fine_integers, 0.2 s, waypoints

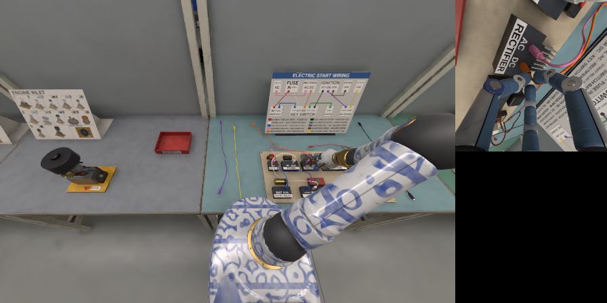R 440 -328 85, 52 0 -86, 86 0 52, 9, tips 0 -9 147, 13 5 146, -13 5 146. Base. Head 0 55. Camera 12 151 770, 57 0 -82, 0 -100 0
43996,-32764,8549,19123,19171,5278,857,0,-912,14707,1309,497,14577,-1264,538,14595,0,0,0,-2,9603

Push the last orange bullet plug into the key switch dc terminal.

43789,-32083,10921,18993,19301,5045,770,0,-853,14609,1209,597,14677,-1164,638,14695,1,26,0,-4,9603
